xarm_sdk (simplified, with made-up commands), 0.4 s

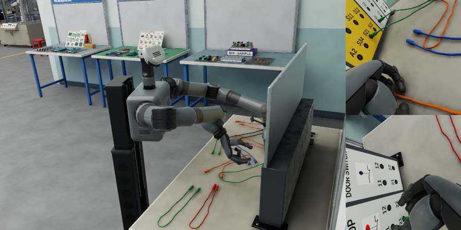R 542 -238 204, 97 4 -23, -17 -55 -82, 36, tips 17 20 123, 26 73 125, 6 73 125, -13 40 67. L 660 164 -2, 0 1 -100, -10 99 1, 8, tips 17 -28 107, 25 -63 108, 6 -44 74, -13 -40 66. Base. Camera 492 -1498 921, -20 90 -39, 98 19 -6
right.set_servo_cartesian([542.4, -237.8, 203.8, -105.8, -31.8, -79.1])
right.set_gripper_position(321)
right.move_thumb(17.2, 20.4, 123.4)
right.move_index(25.9, 73.3, 124.7)
right.move_middle(5.6, 73.1, 124.6)
right.move_ring(-13.1, 39.9, 66.5)
left.set_servo_cartesian([660.1, 164.3, -1.9, 179.5, 0.1, -174.1])
left.set_gripper_position(75)
left.move_thumb(17.4, -28.3, 106.9)
left.move_index(25.4, -62.5, 107.9)
left.move_middle(5.6, -43.8, 74.3)
left.move_ring(-13.1, -40.1, 66.1)
base.move(0.0, 0.0, 0.0)

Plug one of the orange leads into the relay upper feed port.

right.set_servo_cartesian([542.8, -237.1, 203.6, -105.8, -31.8, -79.0])
right.set_gripper_position(324)
right.move_thumb(17.1, 20.5, 123.4)
right.move_index(26.4, 73.7, 124.5)
right.move_middle(5.6, 73.7, 124.3)
right.move_ring(-13.3, 39.9, 66.6)
left.set_servo_cartesian([660.1, 164.3, -6.4, 179.5, 0.0, -174.2])
left.set_gripper_position(5)
left.move_thumb(17.7, -35.5, 105.6)
left.move_index(24.3, -56.7, 106.6)
left.move_middle(5.6, -43.8, 70.8)
left.move_ring(-13.1, -40.1, 62.6)
